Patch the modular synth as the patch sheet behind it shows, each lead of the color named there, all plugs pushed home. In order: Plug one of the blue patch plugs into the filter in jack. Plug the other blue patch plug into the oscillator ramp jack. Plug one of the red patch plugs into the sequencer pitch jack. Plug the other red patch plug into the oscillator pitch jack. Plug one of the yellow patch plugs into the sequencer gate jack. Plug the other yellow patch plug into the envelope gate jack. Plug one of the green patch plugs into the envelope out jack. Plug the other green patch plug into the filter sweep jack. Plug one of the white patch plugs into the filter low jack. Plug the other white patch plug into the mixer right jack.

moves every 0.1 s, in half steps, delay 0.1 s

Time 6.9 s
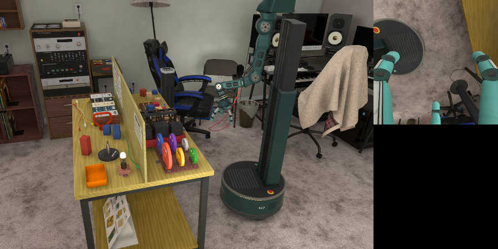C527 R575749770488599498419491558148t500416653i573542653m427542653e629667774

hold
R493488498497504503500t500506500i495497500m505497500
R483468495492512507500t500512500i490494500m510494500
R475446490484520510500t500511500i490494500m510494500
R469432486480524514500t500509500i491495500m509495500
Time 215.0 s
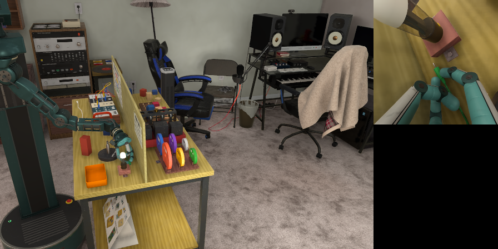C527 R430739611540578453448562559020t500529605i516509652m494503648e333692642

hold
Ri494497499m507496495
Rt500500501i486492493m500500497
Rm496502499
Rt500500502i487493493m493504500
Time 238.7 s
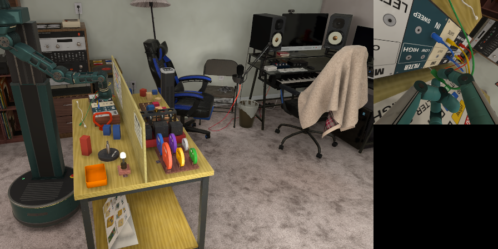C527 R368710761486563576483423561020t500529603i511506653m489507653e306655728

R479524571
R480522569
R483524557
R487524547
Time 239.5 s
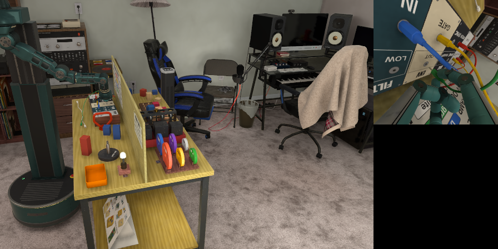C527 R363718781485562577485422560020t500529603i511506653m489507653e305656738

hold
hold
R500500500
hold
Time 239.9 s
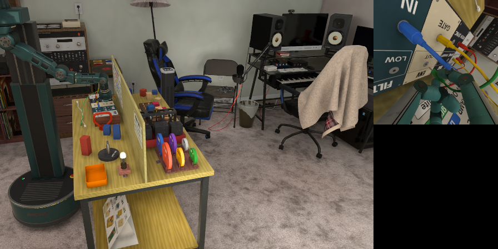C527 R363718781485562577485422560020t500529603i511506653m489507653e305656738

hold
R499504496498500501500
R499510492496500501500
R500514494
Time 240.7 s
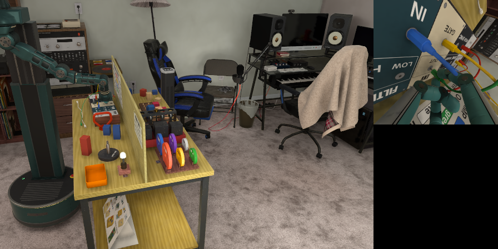C527 R363721780484563576485422561020t500529603i511506653m489507653e306655738

hold
hold
hold
hold
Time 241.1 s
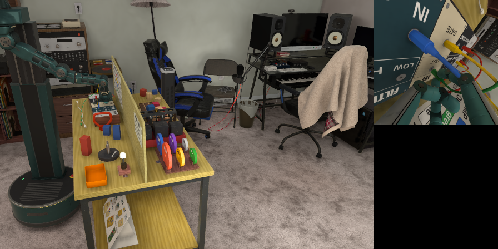C527 R363722780484563576485422561020t500529603i511506653m489507653e306654738

hold
Rt500500502i507504500m493504500
Rt500500503m494504499
R500502500t500500502i506504499m494504499
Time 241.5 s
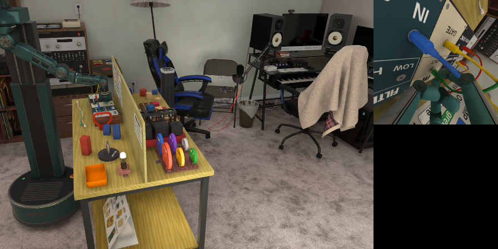C527 R363722780484563576485423561023t500529604i513508652m486508652e306654738

Rt500500498i505503500m495503500
Rt500499497i501501500m499501501
hold
hold
Rt500500501i499499500m501499500
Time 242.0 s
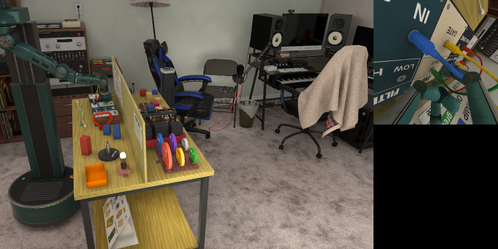C527 R363722780484563576485423561030t500528603i518510652m482510653e306654738

hold
Rt500501502
hold
Rt500501502
R500498500
R499492503t500500501
R499488503
R498486505
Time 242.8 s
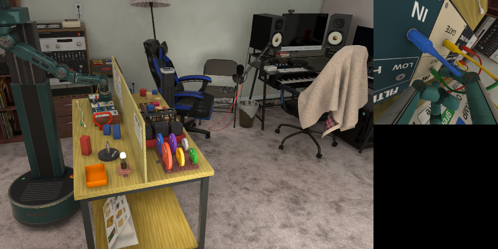C527 R363721780484563576485423561030t500530606i517510652m483510653e306655738

R499488504
R499492503
hold
hold
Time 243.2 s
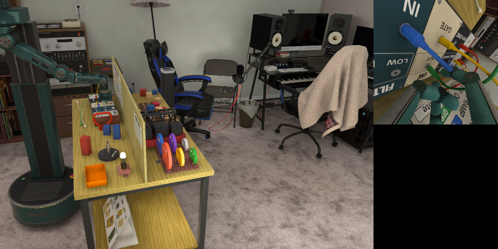C527 R363719781484563576485423562030t500529606i517510652m483510653e305656738

hold
Ri489493495m511494496
R500500500i486492493m514492493
Ri487492492m514492492
Ri487493491m513492491
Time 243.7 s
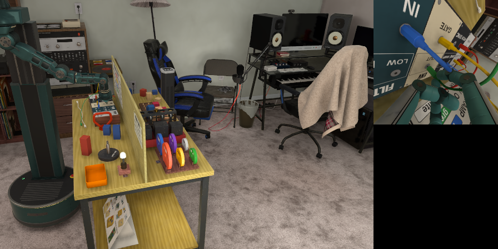C527 R363719781484563576485423561017t500529606i509505649m490506649e305656738

hold
Ri487493491m513493491
hold
Rt500500497
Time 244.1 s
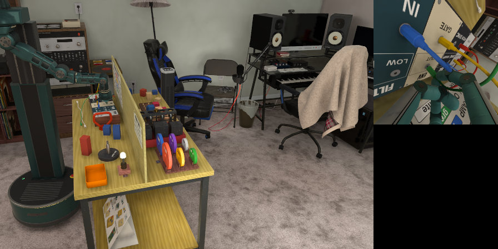C527 R363719781484563576485423561016t500529606i508505648m491505648e305656738

Rt500499497
hold
hold
R500506500
R499510498
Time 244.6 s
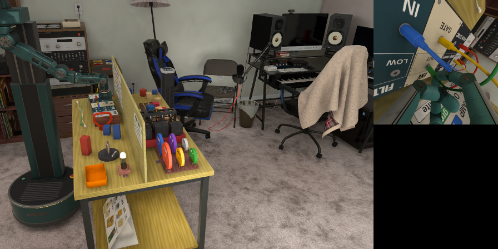C527 R363720781484563576485423561016t500528603i508505648m491505648e305656738

R499516498
R499520498
R497524499
R497528499
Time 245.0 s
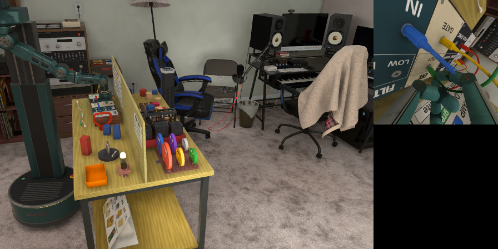C527 R363720781485563576484422561016t500528603i509505647m491505648e306654738

R497532499t500500499
R497534499
R499526496
R498524494
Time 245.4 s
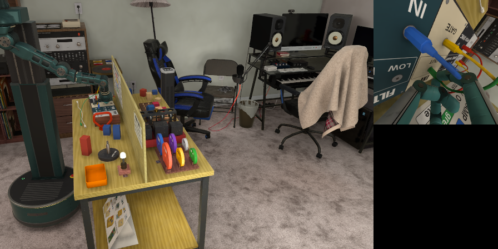C527 R363722781484562577484422560016t500528602i510506647m491505648e308652739

Rt500500501
hold
R498522494
R498514494
R499504496
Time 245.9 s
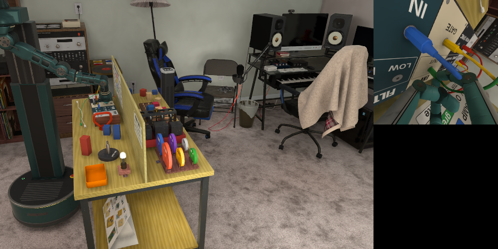C527 R363722781485562577484422560016t500528603i510506647m491505648e308652739

R499498496
R499492496
Rt500500499
hold
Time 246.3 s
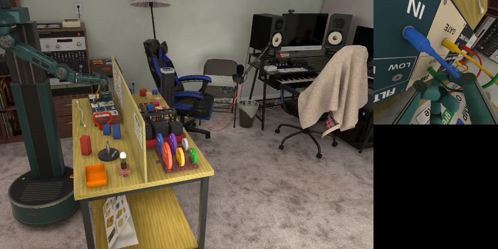C527 R363722781484563576485423561016t500528603i509505647m491505648e306655738

hold
Rt500500501
Ri501500498m499501498
Rt500501502i506504499m494504499
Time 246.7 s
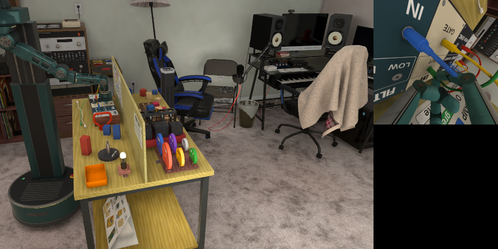C527 R362721781484563576485423562015t500528603i509505648m492505648e305655738

Rt500501502
Rt500501502i506504499m494504499
Ri508505503m492505503
Rt500499498i505503504m495503504
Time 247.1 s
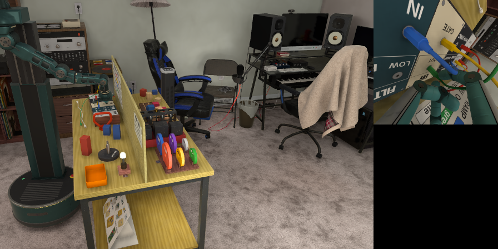C527 R363721781484563576485423561024t500529605i514508646m486508646e306655738

Ri501500503m499500503
Ri499500503m501500503
Ri500500502m500500502
Ri501500502m499500502
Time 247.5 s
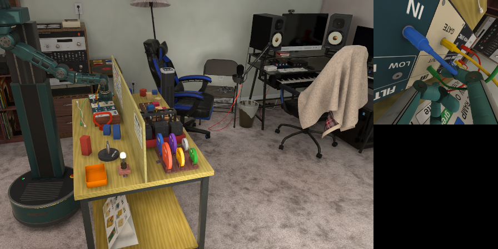C527 R363721781484563576485423561030t500528603i518510650m482510650e306655738

hold
Rt500501501i500500501
Rt500501502
R501498497t500501502
R503494486t500500502
R507490474t500500501
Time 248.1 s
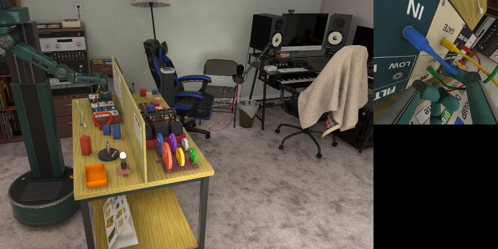C527 R363721780484563576485423561032t500529605i519511653m481511652e306655738

R512486462
R513484455
R514482446
R515480441
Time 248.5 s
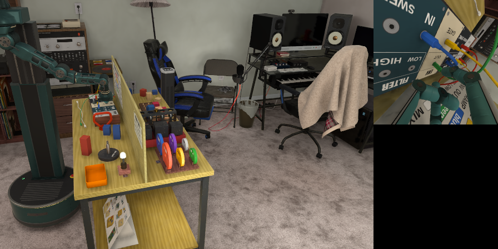C527 R365718772484563576485423561032t500529606i519511653m481511652e307654735

R518478438496500499500
R516478439487498498500
R505486445475498496500
R495494453466498495500
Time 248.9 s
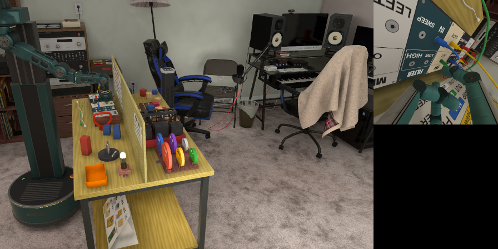C527 R368714759484568572484426566032t500529606i519511653m481511652e310650729

R484502461462498495500
R478504463462498495500
R472508463462498495500
R472510463461498493500
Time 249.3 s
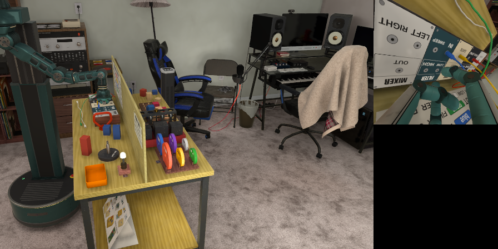C527 R365715750487585552481447582032t500529606i519511653m481511652e304658731

R469510462463498492500
R467510463463498492500
R465508464461500493500
R466506466461500493500
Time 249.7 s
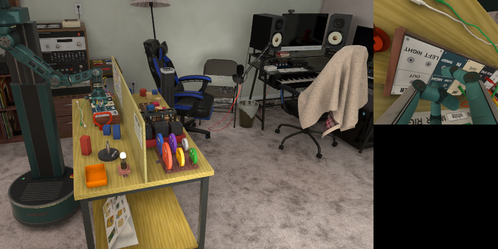C527 R359717742492596527477472593032t500529606i519511653m481511652e296666734

R465506464463500492500
R465506462462500490500
R464506460462500490500
R463506458462500490500
